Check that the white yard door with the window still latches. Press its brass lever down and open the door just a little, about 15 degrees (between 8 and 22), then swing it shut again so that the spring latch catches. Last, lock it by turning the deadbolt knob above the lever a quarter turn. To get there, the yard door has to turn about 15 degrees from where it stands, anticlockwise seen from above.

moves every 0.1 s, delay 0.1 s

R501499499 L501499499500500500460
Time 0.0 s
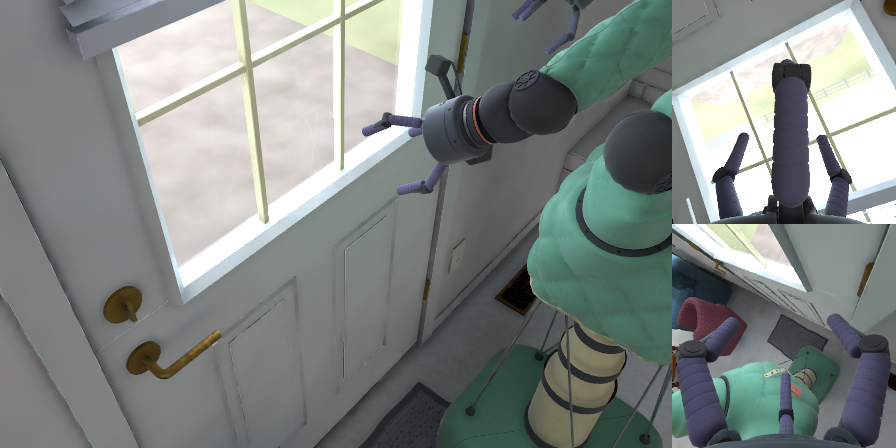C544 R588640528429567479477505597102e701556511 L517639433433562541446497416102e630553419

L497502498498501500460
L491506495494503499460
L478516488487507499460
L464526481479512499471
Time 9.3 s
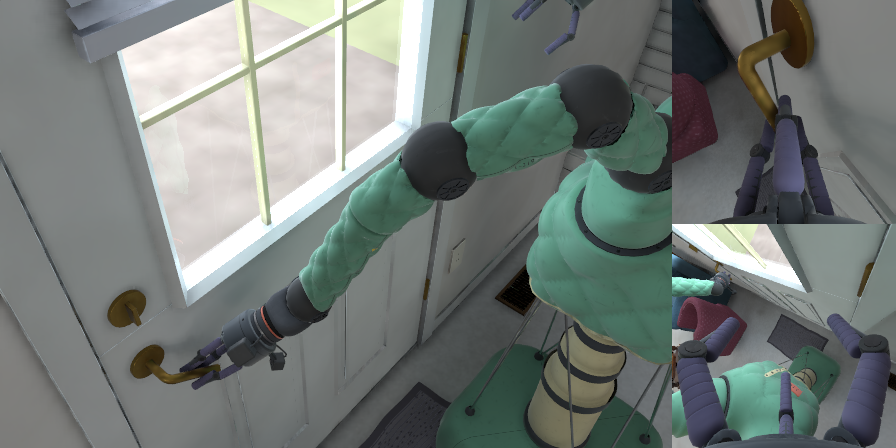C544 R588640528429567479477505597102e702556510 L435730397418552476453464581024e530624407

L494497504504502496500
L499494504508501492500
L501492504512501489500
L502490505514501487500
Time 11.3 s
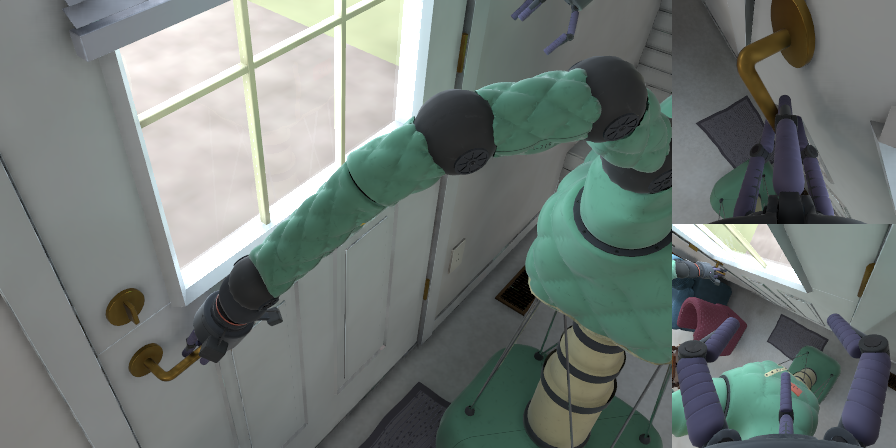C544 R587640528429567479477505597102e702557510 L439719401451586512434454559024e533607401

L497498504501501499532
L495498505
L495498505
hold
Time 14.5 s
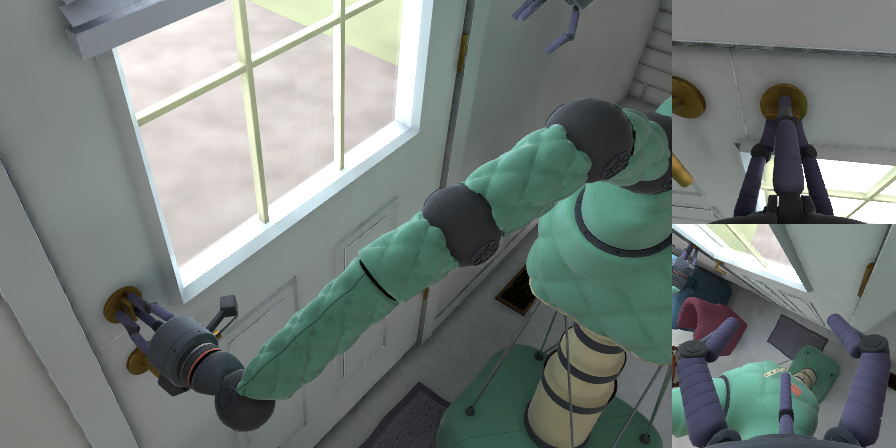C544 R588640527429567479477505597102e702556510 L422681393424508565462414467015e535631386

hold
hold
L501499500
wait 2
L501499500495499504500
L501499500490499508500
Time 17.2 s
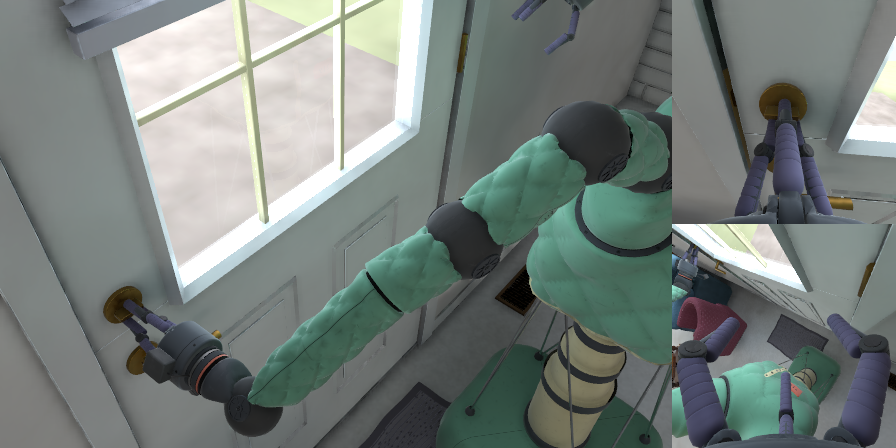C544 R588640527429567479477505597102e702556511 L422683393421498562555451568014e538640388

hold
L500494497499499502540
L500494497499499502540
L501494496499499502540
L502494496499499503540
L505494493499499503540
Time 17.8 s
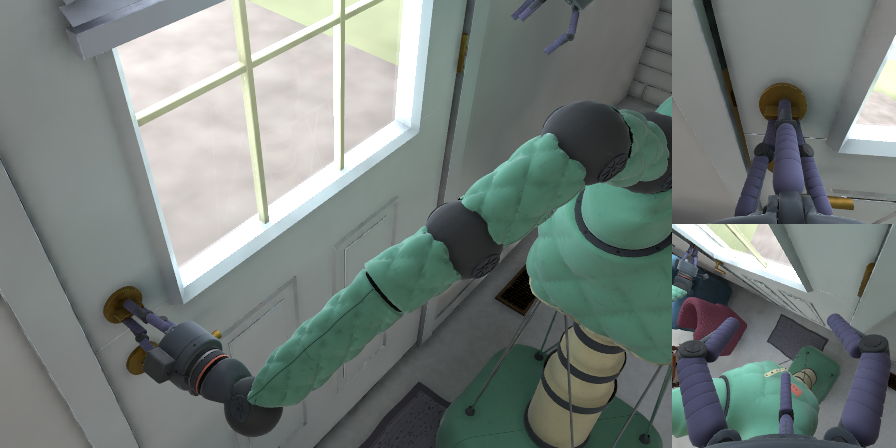C544 R587640527429567479477505597102e702556510 L422683392421498561554452569019e538640388

L510495491499500502540
L520498486500500501536
L529499480
L539500473
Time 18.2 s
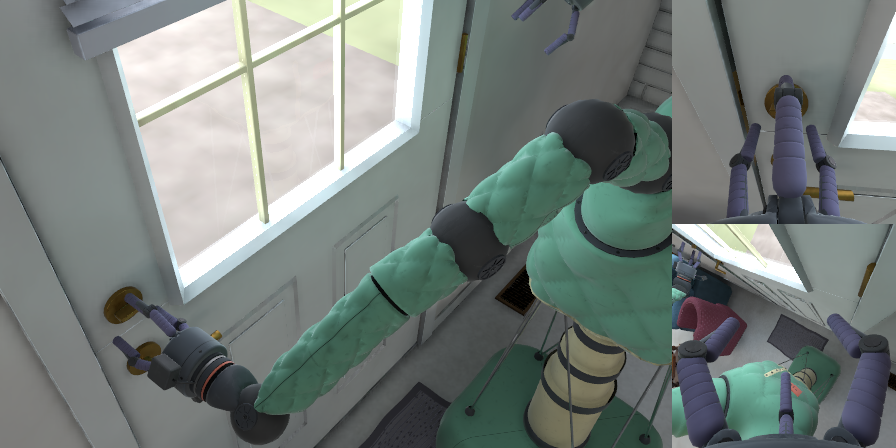C544 R588640527429567479477505597102e702556510 L426682388421497561555453569070e540638386

L544499468
L547499465
L546500466
L538499472
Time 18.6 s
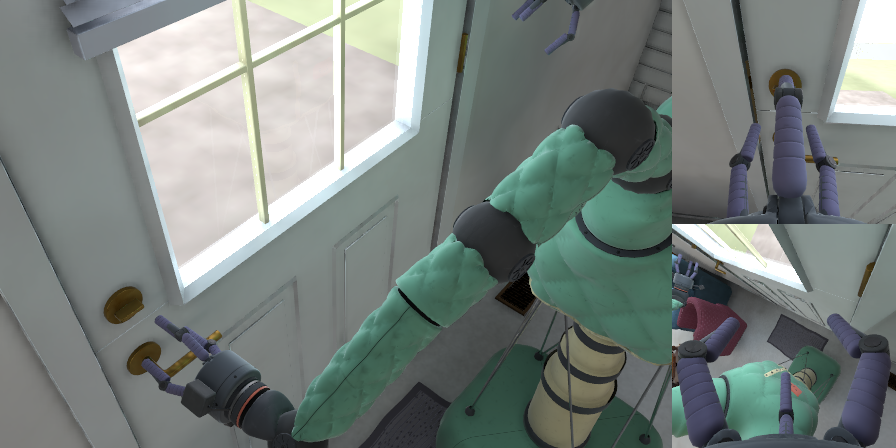C544 R588640527429567479477505597102e702556510 L440683378421497561555453569070e547634381

L528499480
L517498489
hold
hold
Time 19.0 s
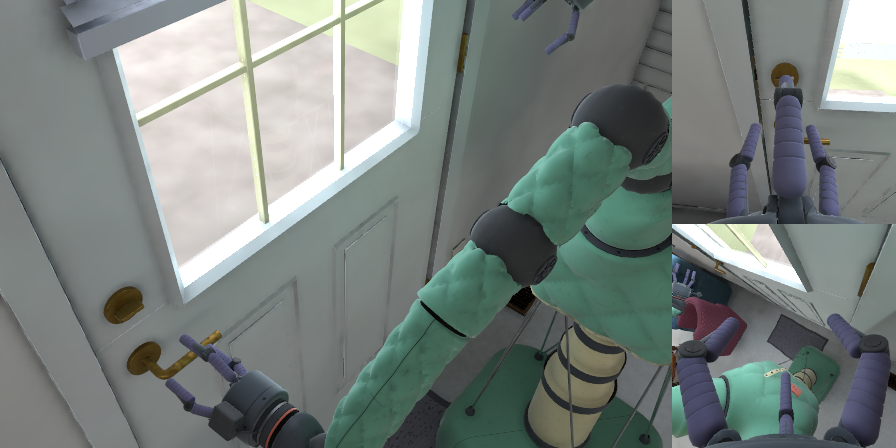C544 R588640527429567479477505597102e701556511 L447683373421497561555453569070e550632379

hold
hold
hold
hold
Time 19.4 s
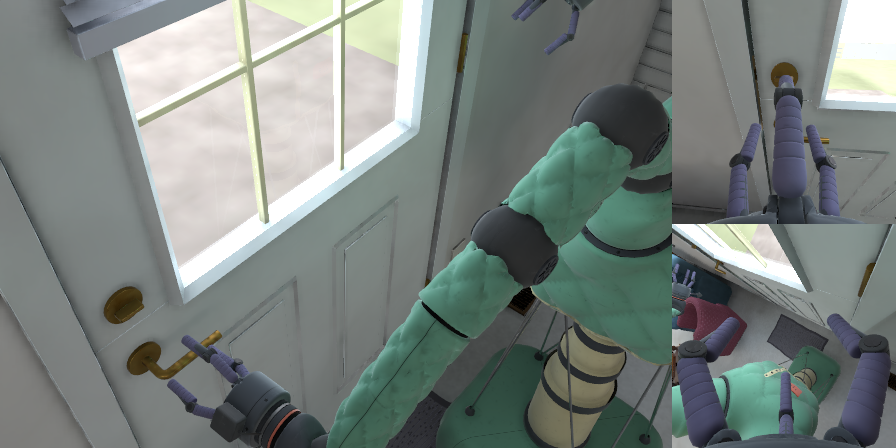C544 R588640527429567479477505597102e701556511 L447683372421497561555453569070e550632379

hold
hold
hold
hold
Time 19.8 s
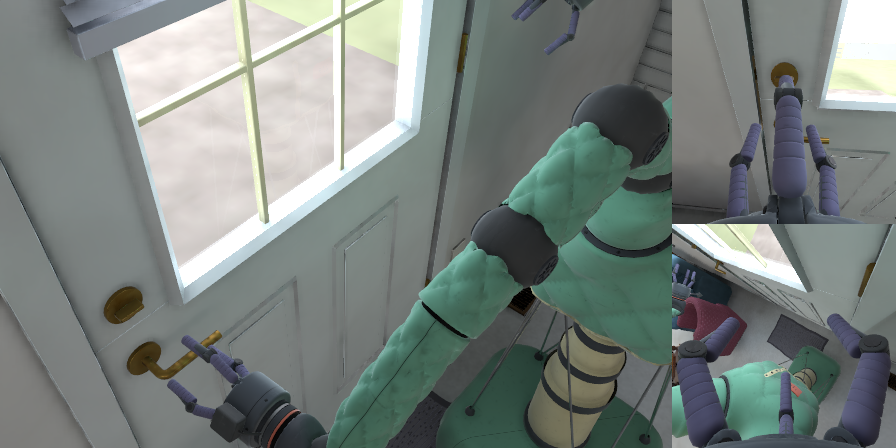C544 R588640527429567479477505597102e701556511 L447683372421496561555453569070e550633379

done
